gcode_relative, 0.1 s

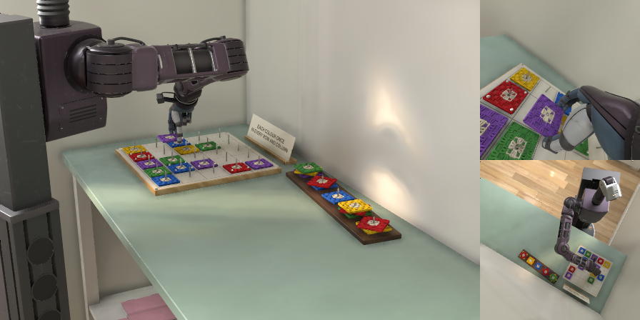R 488 151 74, -5 1 -100, 47 88 -1, 55, tips 13 6 104, 20 72 105, 5 73 105, -8 35 49, -18 34 45. Base. Camera -774 -1384 717, 66 67 -34, 71 -70 -1

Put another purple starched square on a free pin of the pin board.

G91 G1 X-1.3 Y6.5 Z-3.2 A0.4 B0.2 C1.0 S40.2
